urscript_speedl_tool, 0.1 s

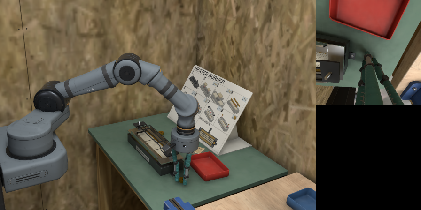R 119 809 1165, 1 100 0, 99 -1 -10, 25. Base. Camera 826, 1 40 92, 100 -3 0

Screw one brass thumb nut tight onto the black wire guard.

speedl(in_tool([0.001, 0.000, -0.044, 0.00, 0.00, 0.00]), a=5)
rq_move(225)
set_base([0.000, 0.000, 0.00])
